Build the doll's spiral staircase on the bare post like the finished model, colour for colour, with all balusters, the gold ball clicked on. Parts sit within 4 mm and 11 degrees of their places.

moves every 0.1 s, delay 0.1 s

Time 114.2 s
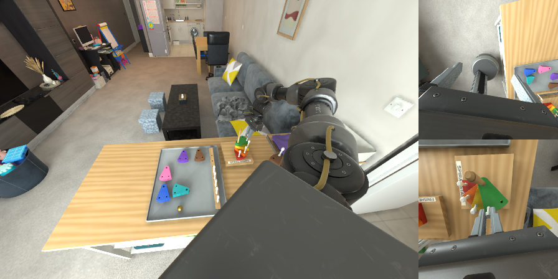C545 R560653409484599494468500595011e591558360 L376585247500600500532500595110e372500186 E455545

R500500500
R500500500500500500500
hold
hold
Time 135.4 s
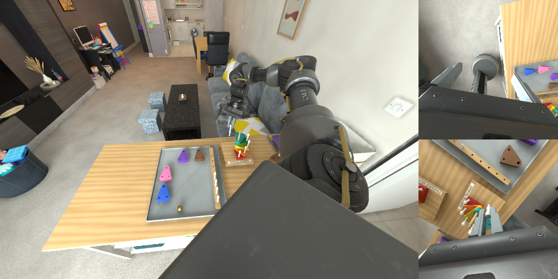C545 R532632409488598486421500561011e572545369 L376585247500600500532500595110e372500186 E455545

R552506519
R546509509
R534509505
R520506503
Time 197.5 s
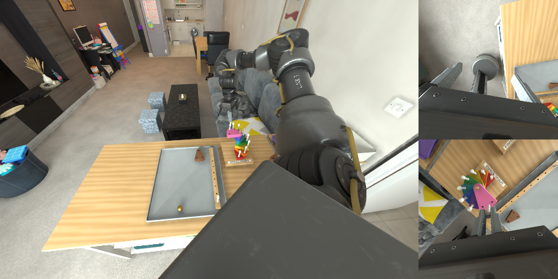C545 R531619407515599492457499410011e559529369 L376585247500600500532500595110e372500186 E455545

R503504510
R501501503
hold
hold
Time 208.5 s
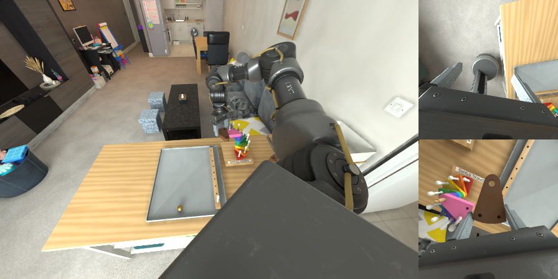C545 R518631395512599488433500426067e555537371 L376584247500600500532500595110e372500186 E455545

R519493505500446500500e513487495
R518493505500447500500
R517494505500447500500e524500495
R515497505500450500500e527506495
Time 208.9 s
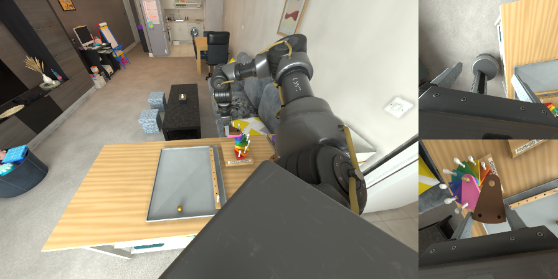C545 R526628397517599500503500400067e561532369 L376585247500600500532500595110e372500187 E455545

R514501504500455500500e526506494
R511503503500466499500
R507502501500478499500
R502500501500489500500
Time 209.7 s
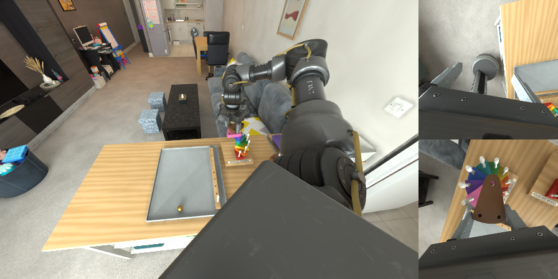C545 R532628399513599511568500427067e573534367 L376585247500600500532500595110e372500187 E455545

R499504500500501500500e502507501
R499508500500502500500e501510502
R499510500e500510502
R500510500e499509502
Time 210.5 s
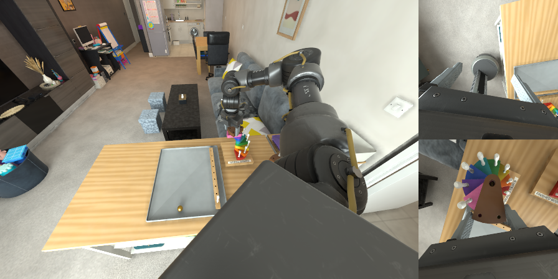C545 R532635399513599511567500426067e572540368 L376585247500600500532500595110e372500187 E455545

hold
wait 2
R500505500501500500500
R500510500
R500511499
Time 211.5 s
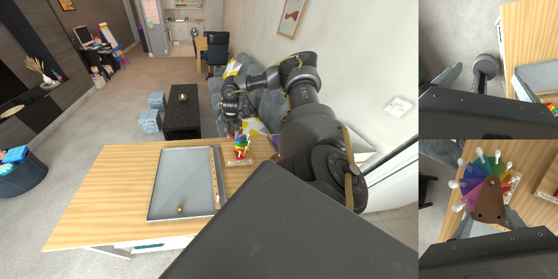C545 R532639399513598512567500426067e571542368 L376585247500600500532500595110e372500186 E455545

R500500500500500500515
hold
hold
hold
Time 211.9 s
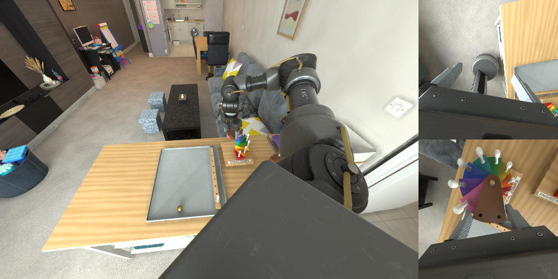C545 R532639399513598512567500426080e572544369 L376585247500600500532500595110e372500187 E455545

hold
hold
R500487499
R499475495500502500500
R494474478500509500500
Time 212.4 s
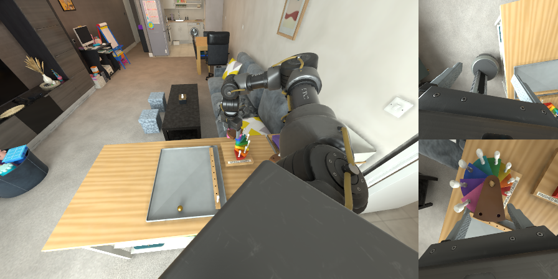C545 R532636399513598512567500426082e572543368 L376585247500600500532500595110e372500186 E455545

R490483459500516500460
R485495445500522500460e491493502
R483506441500525500460
R482519442499526500461
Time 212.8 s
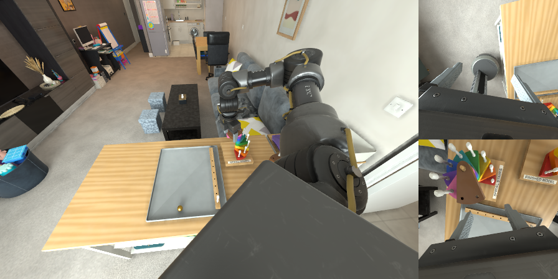C545 R527630382515598509547501412063e572540368 L376585247500600500532500595110e372500187 E455545

R482529445499525500500
R482534445499524500500
R482533443499524500500
R484532442499523500500e454520507
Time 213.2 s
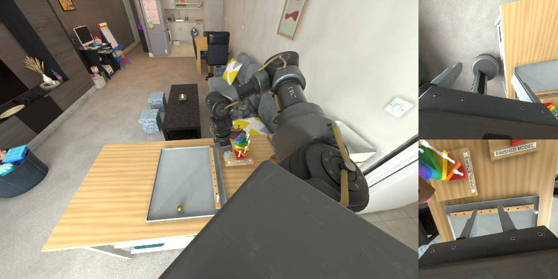C545 R520642359518598503514501401042e560543372 L376585247500600500532500595110e372500186 E455545

R485530442500522501500e453521505
R486529442500522501500
R488528443499521501500
R490524451499518500500
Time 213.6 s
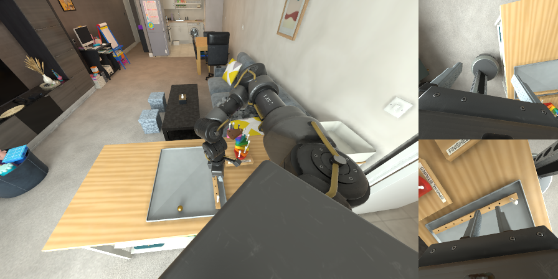C545 R514654335518598498483501402031e540553374 L376585247500600500532500595110e372500187 E455545

R493519460499515500500
R495513472500510501500
R497508482500506501500
R499503492500503500500
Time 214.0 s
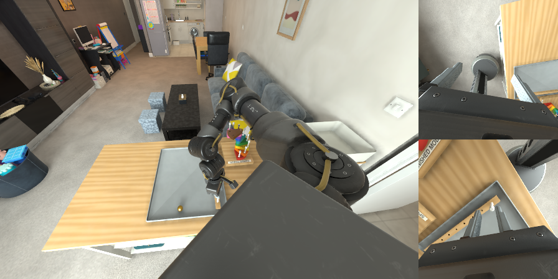C545 R511662320516598494465500406031e525564372 L376585247500600500532500595110e372500187 E455545

R500501497
R500500500
hold
hold
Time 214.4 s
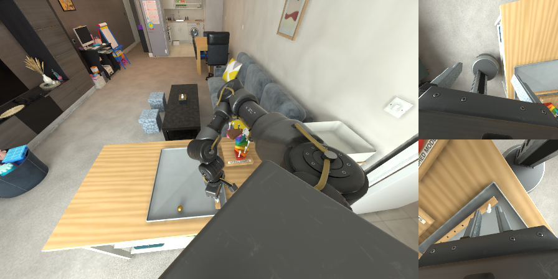C545 R511662319517598494463500407031e523565371 L376585247500600500532500595110e372500187 E455545

hold
R500508500
R500515501
R501518501e501512499
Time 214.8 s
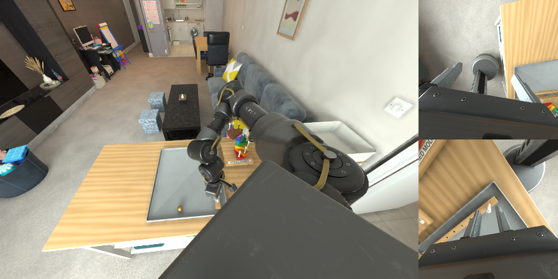C545 R511664319517598494463500407031e523566371 L376585247500600500532500595110e372500187 E455545

R501516500
R500513500
R499509500
R500505500
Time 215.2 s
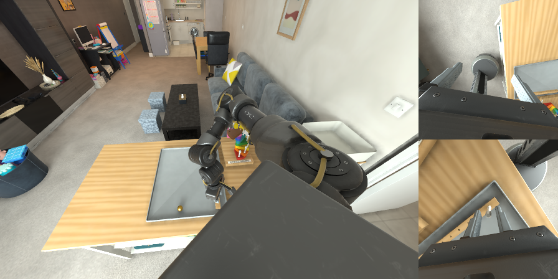C545 R511670319517598494463501407031e523570370 L376585247500600500532500595110e372500186 E455545

hold
R500500500
R500500500500500501468
hold
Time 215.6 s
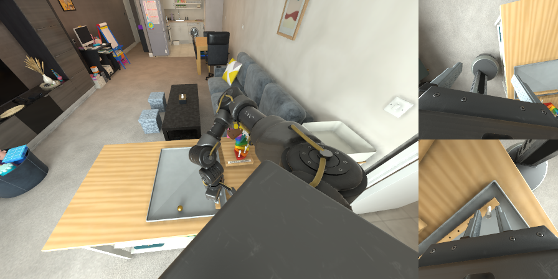C545 R511671319517598494463500407031e524572370 L376585247500600500532500595110e372500187 E455545

hold
hold
hold
hold
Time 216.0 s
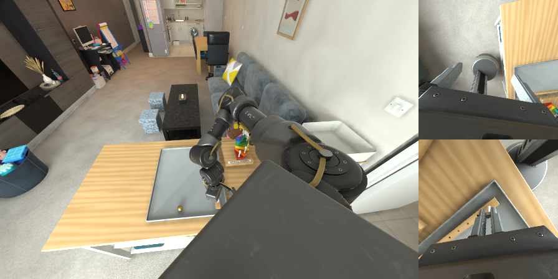C545 R511671319516599494463500407011e524572370 L376585247500600500532500595110e372500187 E455545

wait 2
R500487500
R500474502
R502466517500497500500
R504465533500494499500
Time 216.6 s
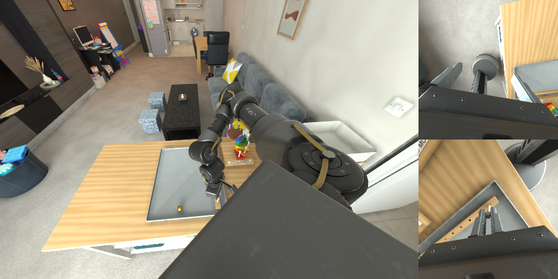C545 R511664320515599494464500407011e524568371 L376585247500600500532500595110e372500186 E455545

R505466547500493499500
R505468553500492500500e545460504
R507468556500491500500
R507467555500491500500
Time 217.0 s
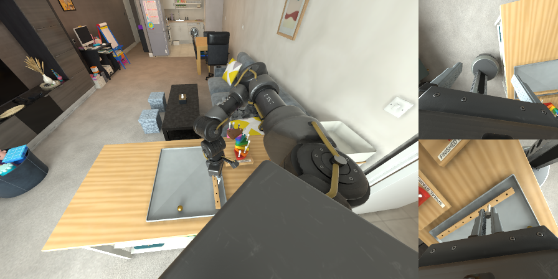C545 R513650340516599495474500403011e540552374 L376585247500600500532500595110e372500186 E455545

R507467554500491499500
R508466554501490499500
R509466553501490500500
R509465553501490500500e517474493
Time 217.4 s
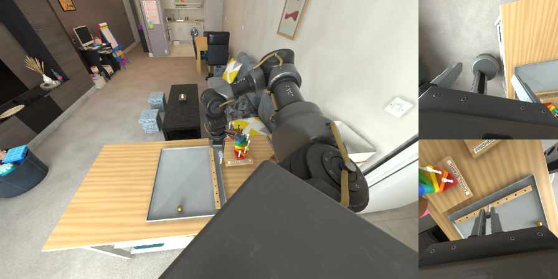C545 R516636362517599498487500401011e556542372 L376585247500600500532500595110e372500187 E455545

R510464553500489500500e510473493
R510464553501489499500e507477494
R512465550501490499500e504477493
R515467548501490499500e502477493
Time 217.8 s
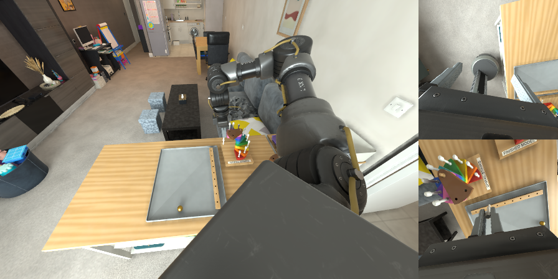C545 R520622384517599500501500400011e562532369 L376585247500600500532500595110e372500187 E455545

R520478542500491500500e504486495
R523491534500493500500
R520500524501495499500
R513502515501497499500
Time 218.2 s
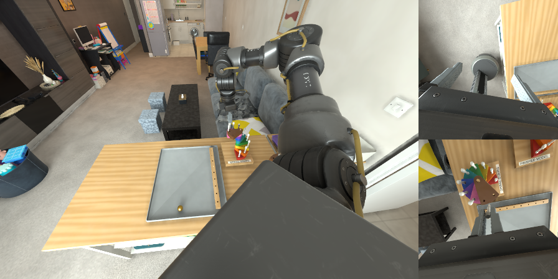C545 R528614400516599502512499401011e564526367 L376585247500600500532500595110e372500187 E455545

R505502507
hold
hold
hold
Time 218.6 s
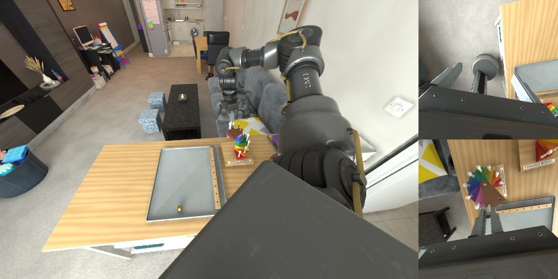C545 R530615402517598502514500401011e565527367 L376585247500600500532500595110e372500186 E455545

hold
hold
hold
hold
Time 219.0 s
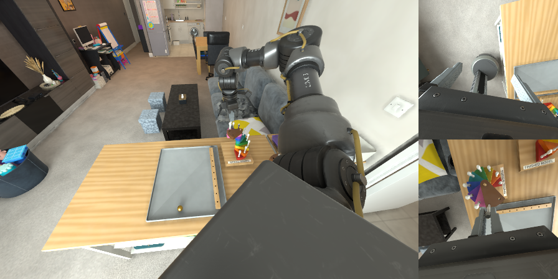C545 R530615402517598503514500401011e564527367 L376585247500600500532500595110e372500186 E455545

hold
R500501500
R500503500
R500505500500500501500
R500506500
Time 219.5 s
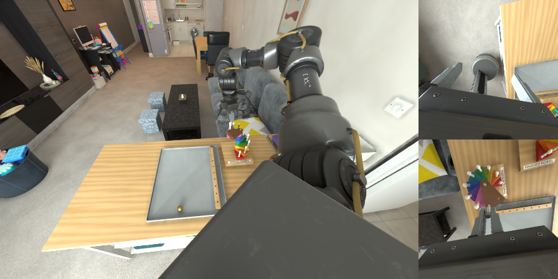C545 R530616402517598502514500401011e564527368 L376585247500600500532500595110e372500187 E455545

R500506500
R500505500
R500505500
R500506500
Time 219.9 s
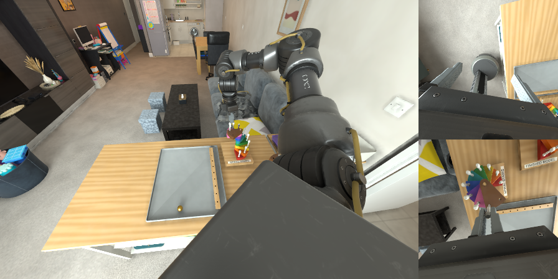C545 R530618402516599502514500401011e565529368 L376585247500600500532500595110e372500186 E455545

R500506500
R500505500
R500505500
R500505500
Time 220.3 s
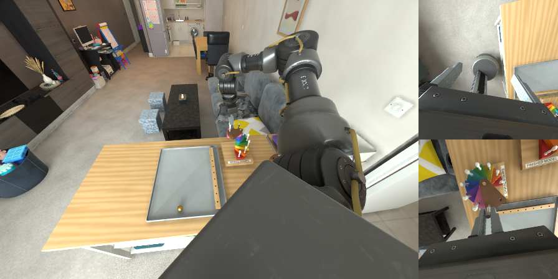C545 R530620402516599502514500401011e565530368 L376585247500600500532500595110e372500186 E455545

R500506500
R500506500
R500506500
R500505500
